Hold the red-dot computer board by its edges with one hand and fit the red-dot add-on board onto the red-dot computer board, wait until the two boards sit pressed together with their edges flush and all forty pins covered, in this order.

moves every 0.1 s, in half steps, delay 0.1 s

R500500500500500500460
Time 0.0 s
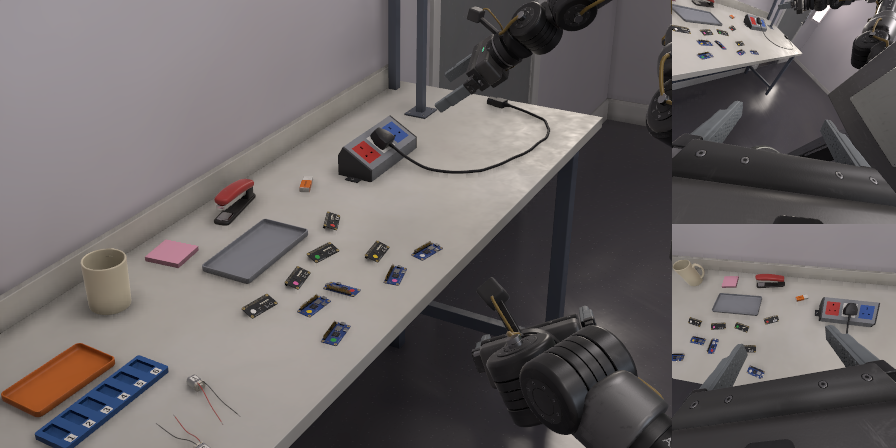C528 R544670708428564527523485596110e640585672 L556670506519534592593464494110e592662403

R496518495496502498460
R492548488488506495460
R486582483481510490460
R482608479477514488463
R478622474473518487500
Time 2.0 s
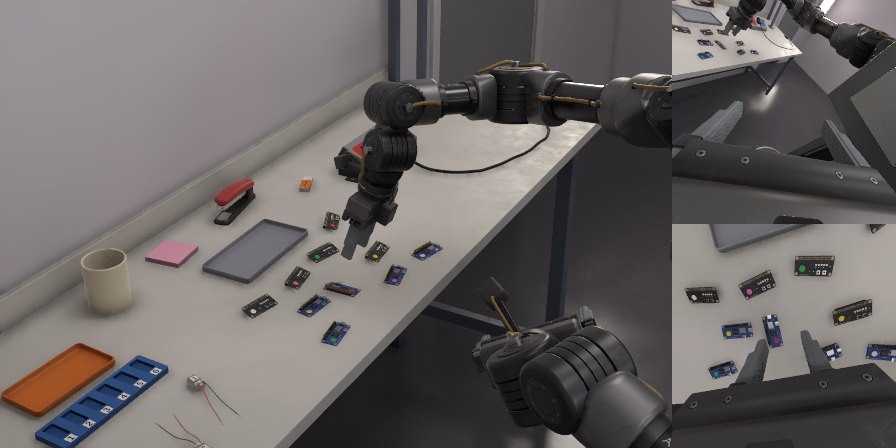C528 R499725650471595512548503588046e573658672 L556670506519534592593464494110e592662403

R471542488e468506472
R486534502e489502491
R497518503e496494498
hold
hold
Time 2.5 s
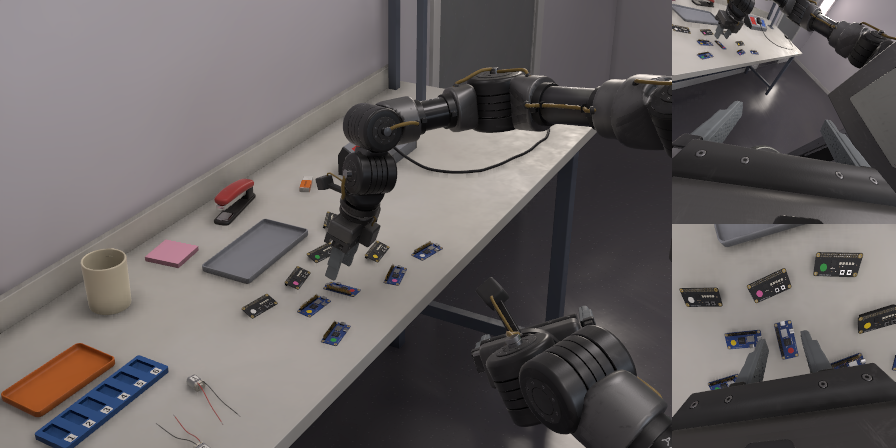C528 R493732648473595515548500588046e564658665 L556670506519534592593464494110e592662403

hold
hold
R498500501
hold
hold
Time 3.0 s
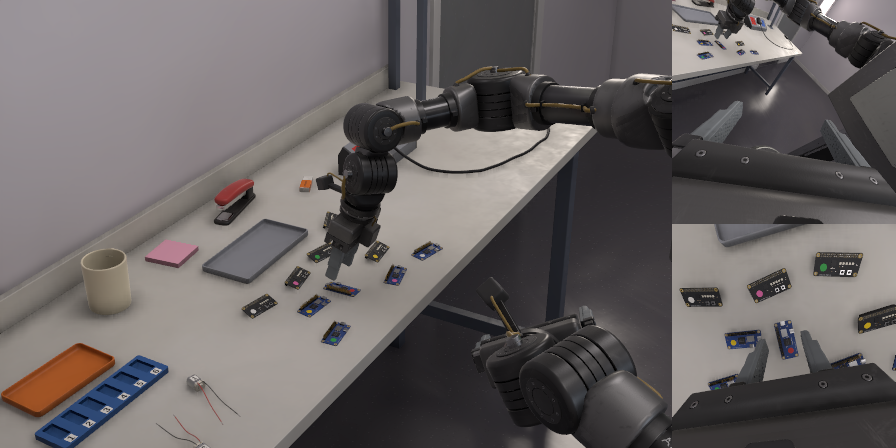C528 R493732648473595515548500588046e564658666 L556670506519534592593464494110e592662403

R496516501500498500500
R491532505
R491538508
R490534506
R493526504
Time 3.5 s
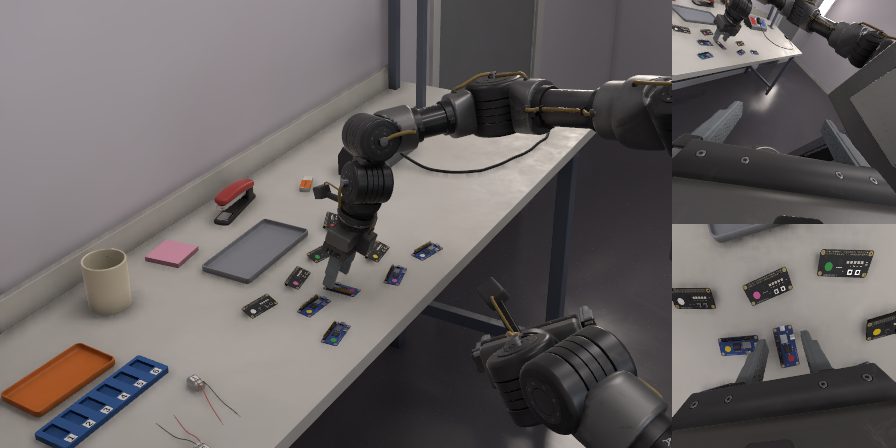C528 R492738649473595515547500588046e564660665 L556670506519534592593464494110e592662403

R495520504
hold
R500504500
hold
R500500500500500500492
hold
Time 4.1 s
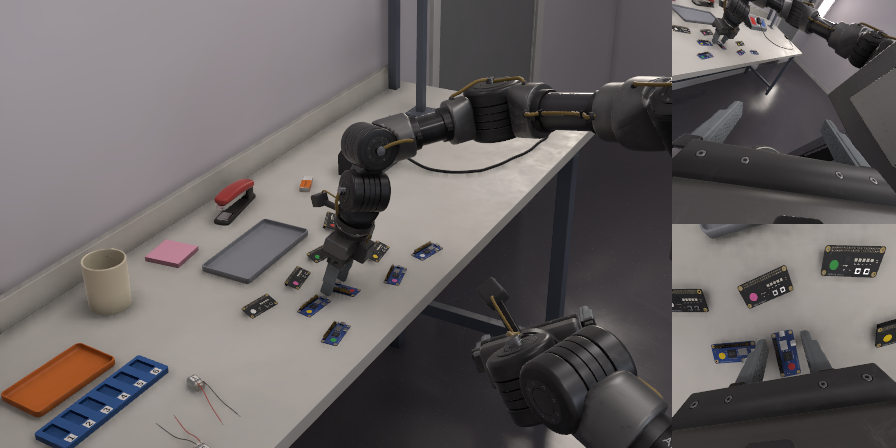C528 R491741649473595515547500588046e563662664 L556670506519534592593464494110e592662403

hold
hold
R499498498500500500487
hold
hold
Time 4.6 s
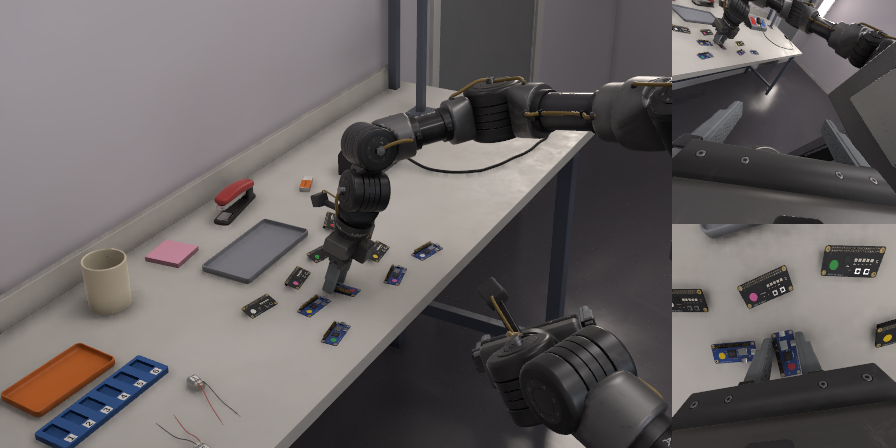C528 R491741649473595515547500588030e563662663 L556670506519534592593464494110e592662403

hold
R500500500500500500493
R500500500500500500504
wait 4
R503478500
R502458496498504501500
R499450474498520501500e480476489
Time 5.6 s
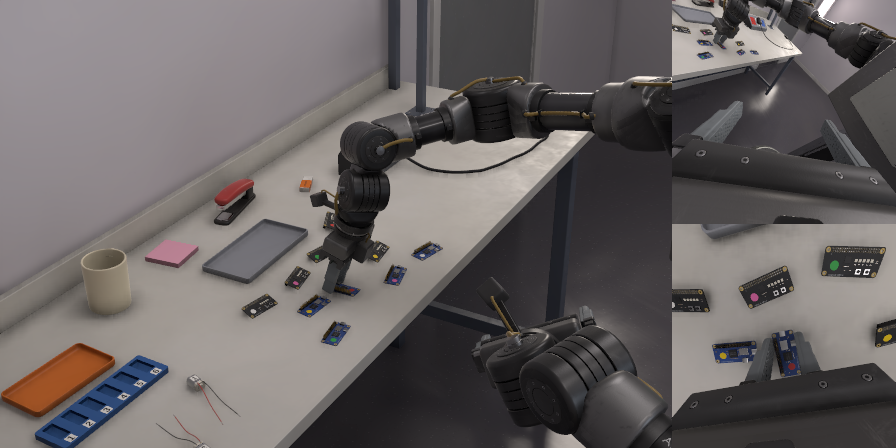C528 R490740649473595515547500588030e563661664 L556670506519534592593464494110e592662403

R498460449500542500500e454476463
R497476420502564499500e425470430
R495492403500578497500e407454403
R495498390500588497500e402442378
R496496389502592499500e408438360
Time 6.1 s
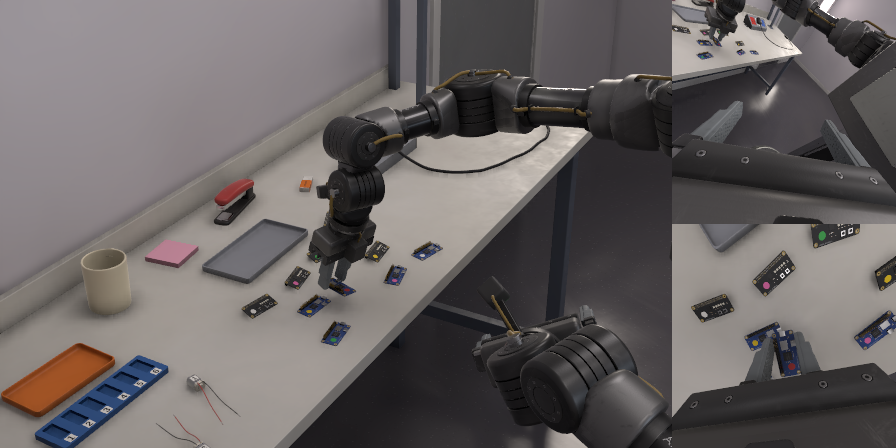C528 R490732635480595523578501563030e551654653 L556670506519534592593464494110e592662403

R498498382502594499500e420446344
R500500378502596499500e435464334
R498502379500594500500e450484336
R498504385501588502500e470498343
R500506397500578500500e480508353
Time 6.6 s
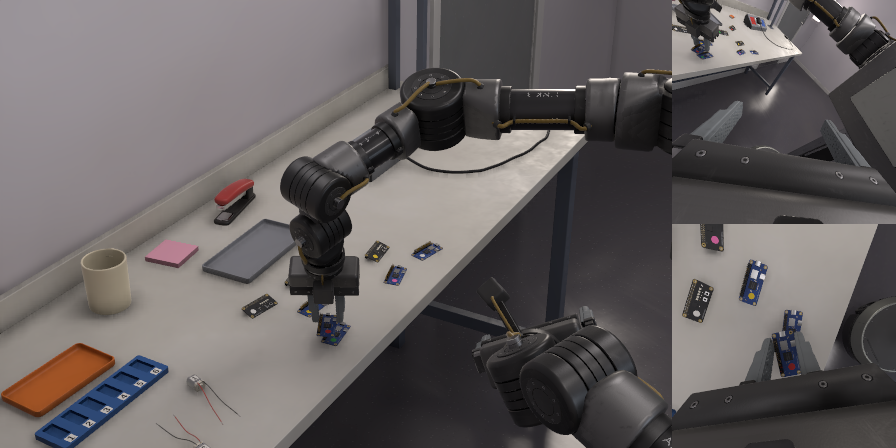C528 R489732606504595530599500487030e532643615 L556670506519534592593464494110e592662403

R501508409500568500500e498522364
R500520433500548500500e509532391
R500534460500528500500e510538423
R500540482500512500500e510536454
R499532496498504501500e504526483
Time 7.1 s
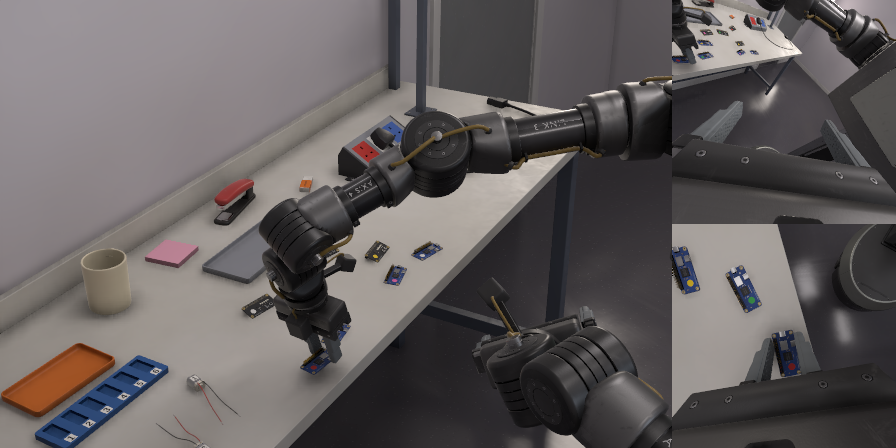C528 R489737586519595525580500440030e531649584 L556670506519534592593464494110e592662403

R500518500e502512499
R500506503500500500514e502502499
R500500500e500500494
hold
hold
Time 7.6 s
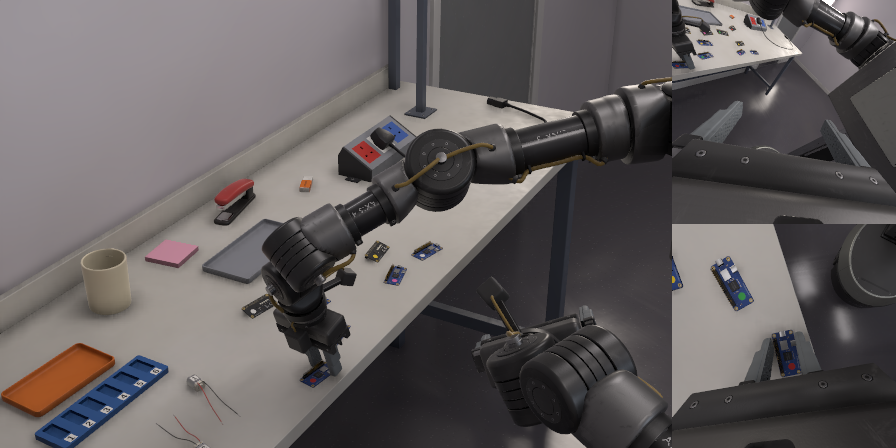C528 R489741585519595525579500439038e532652581 L556670506519534592593464494110e592662403

hold
hold
hold
R501472502e494464521 L486504515498494501467
R499444508500498500500e487436537 L474510531495488504500
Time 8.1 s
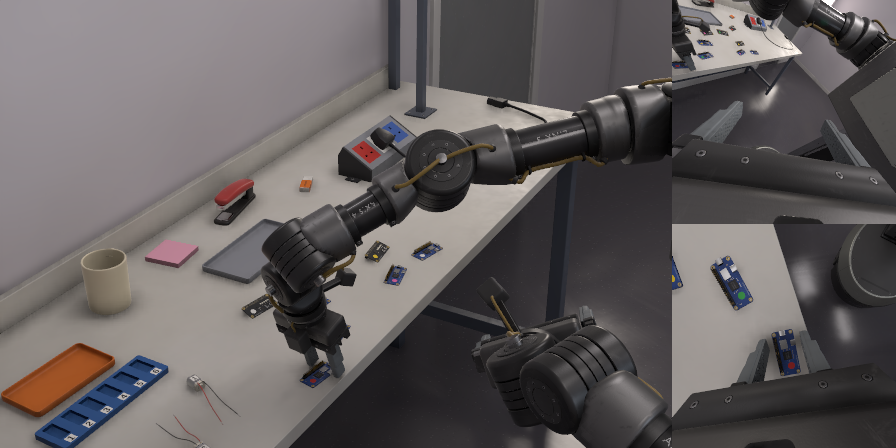C528 R489741585519595525579500439044e532652581 L556670506519534592593464494110e592662403

R500428540501486502500e489416573 L461516547494484505500
R503434577503472500533 L454518556491480505500
R501444605504458502500 L444520567491476505500
R502458621504450502500 L441524572491474508500
R500462628505444503500 L437524574489472509500
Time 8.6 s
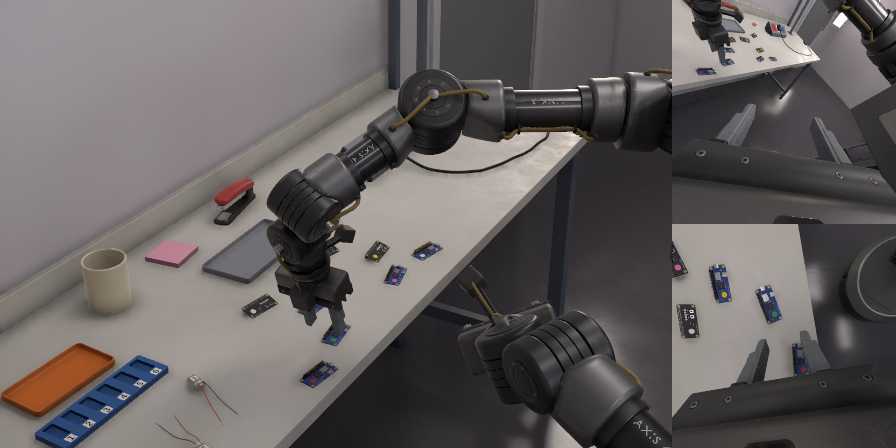C528 R489726598513595529588502453050e530634600 L546674517504540592594468510077e586664411

R501462626505442503500 L435524572489472509500
R500462625507440502500 L435524572489472509500
R500462625507438502500 L435524572489470509500
R500464625508436503500e561478628 L434524573488470508500
R500464625508436503500e573504638 L434522573488470508500
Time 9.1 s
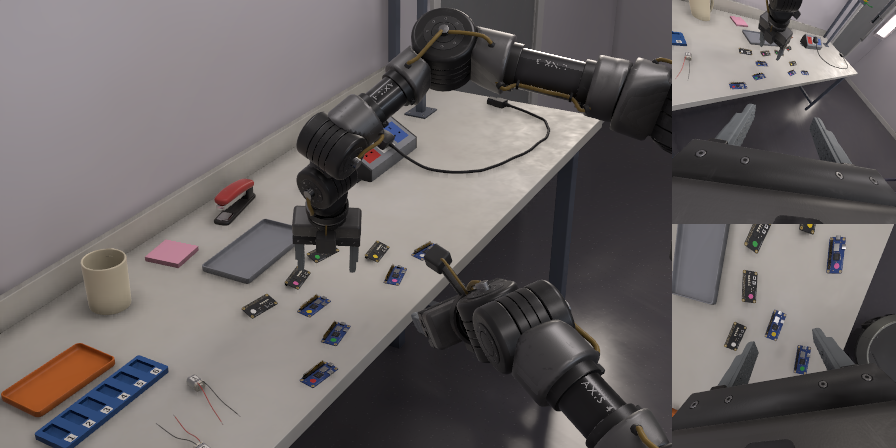C528 R489717629494593536600505503077e538621630 L530680536480547586591476534077e576665426

R500462625508436503500e584514636 L434522573489470509500
R500462625507436502500e592520627 L435524572489470509500
R500462622507434502500e600528617 L437524571489470509500
R500462622508434503500e606536607 L436522569489470509500
R500462622507436505500 L436524569489472509500
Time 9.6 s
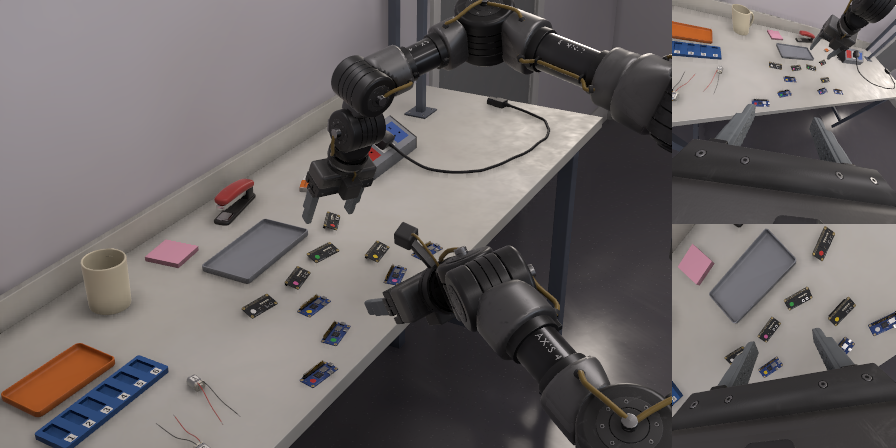C528 R489708660472591531583506556077e560624662 L514686554457552574581486557077e568664447

R502462621507438505500 L436522569489472509500
R500462619508438503500 L439522567492472509500
R502462618508442503500 L442522561495474512500
R502464612507446505500 L445526553500480516500
R503468604505450503500 L450528546507486520500
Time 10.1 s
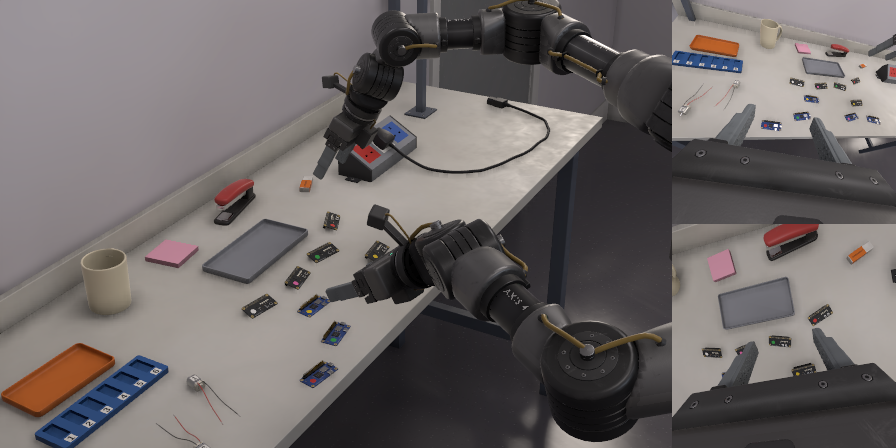C528 R489698691456588517542503591077e580631678 L498692571438553558567497574077e565663472

R502480591507458502500 L461526534514492522500
R499496575507466502500 L470522523518496524500
R495518546504478502500 L475518514517498522500
R494534521 L482514510513500518500
R497528505 L490508506508500512500
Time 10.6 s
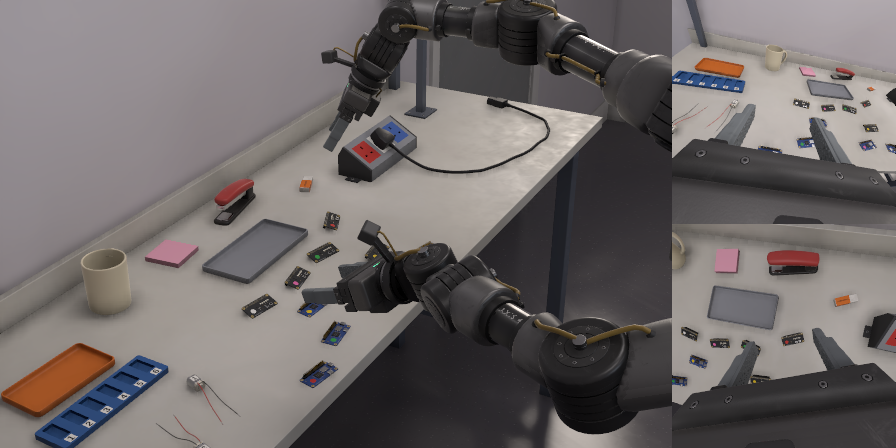C528 R489696712451587504510501600077e577630676 L489698580426536558561500579077e568670481

R498514501 L497504503505500506500
hold
hold
R500498497
L500500500
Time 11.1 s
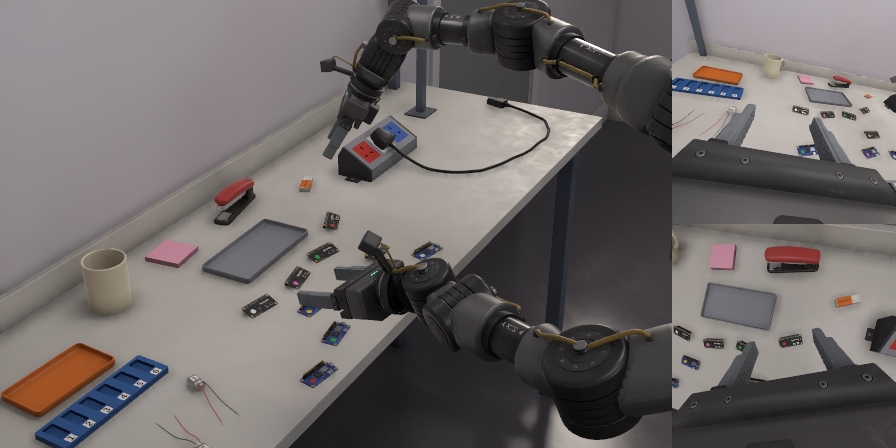C528 R489700713451587504509500600077e575632676 L487699581425529559562500579077e569672482

hold
hold
hold
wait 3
R502498499
hold
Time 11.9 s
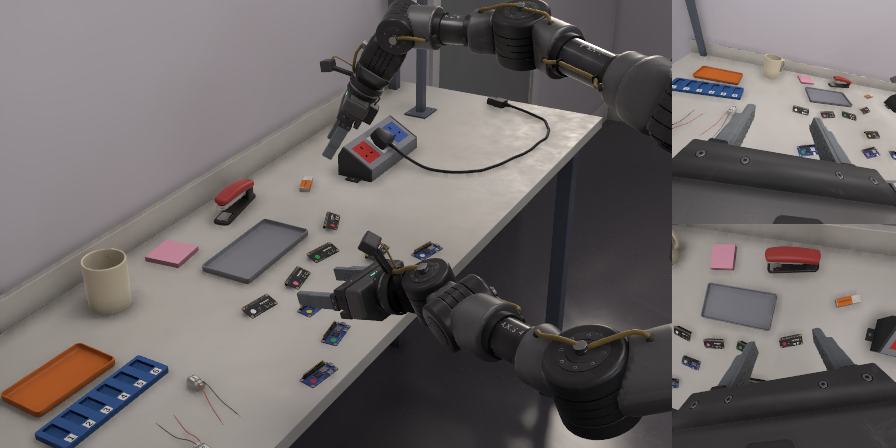C528 R489700713451587504509500600077e575632676 L487699581425529559562500579077e569672482

hold
hold
R502502499 L500502497
R500512500e500516500 L499512498e500514500
R500526500e499530498 L500528500e500528500
R500542500e499544498 L501544502e500542500
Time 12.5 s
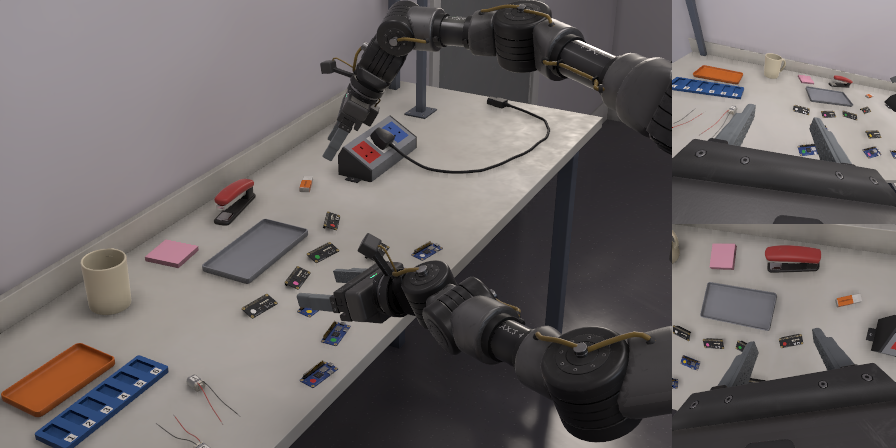C528 R489701713451587504509500600077e576633676 L487701581425529559562500579077e569673482

R500554500e500550500 L500552500e501550502
R500560500e501552502 L499558498e503554503
R502552499e501550502 L502552499e501550502
R502544499e500546500 L502546499e500546500
R502540499e500544500 L502542499e500544500
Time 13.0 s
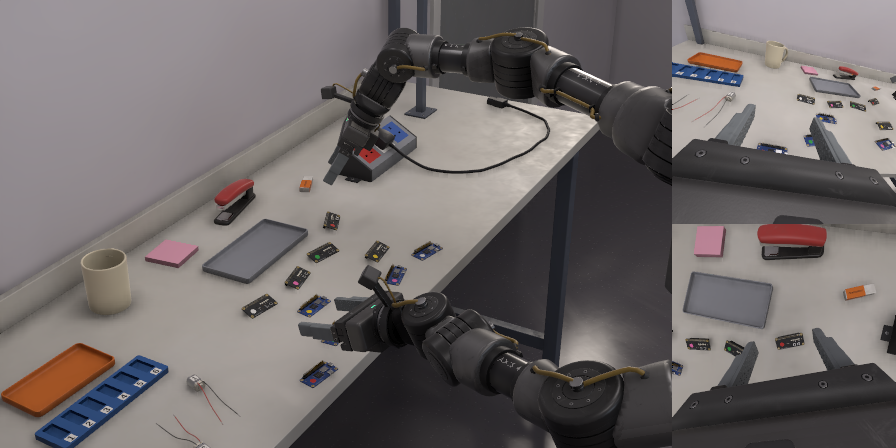C528 R489715713451587504509500600077e576645676 L487714581425529559562500579077e569685483

R500542500e500544500 L502542499e500544500
R500544500e500544500 L500544500e500544500
R500544500e500546500 L500544500e500546500
R500544497e500546500 L500546500e500546500
R502542499e500546500 L502544499e500546500
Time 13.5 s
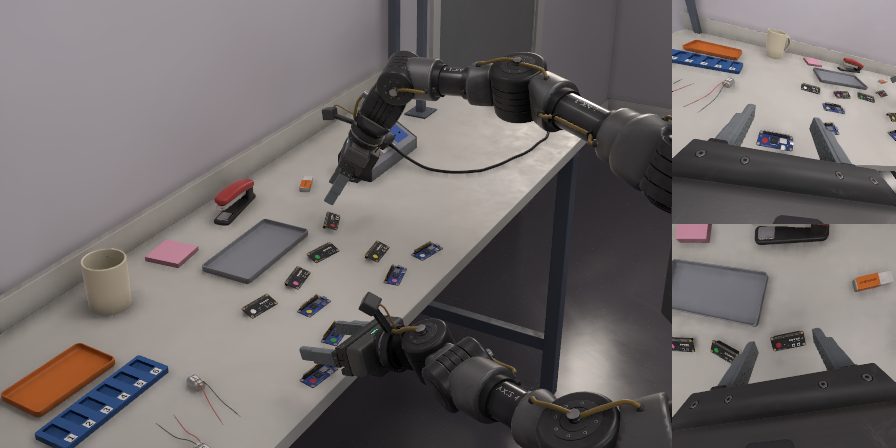C528 R489726713451587504509500600077e576656676 L487725581425529559562500579077e569696483

R502536499e500540500 L502536499e499540498
R500524500e500530500 L502522499e497530497
Re499516498
hold
hold
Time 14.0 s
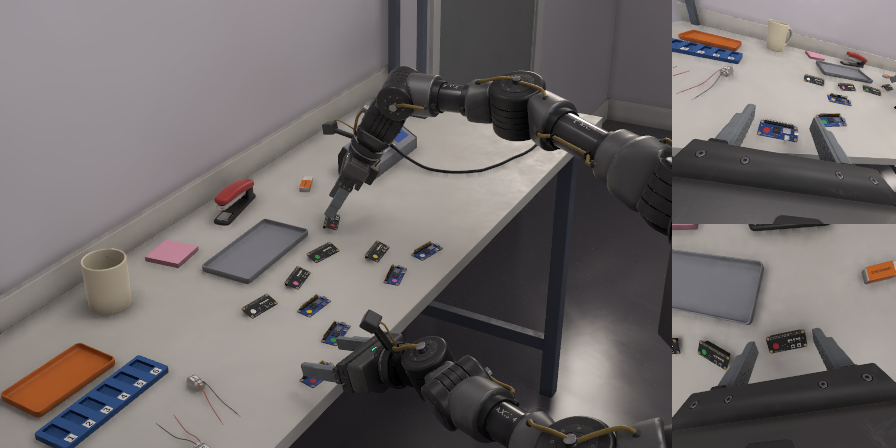C528 R489732713451587504509500600077e576665676 L487732581425529559562500579077e569705482

hold
R502500499
hold
hold
L500500500
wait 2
R493514501500500500497 L494520502
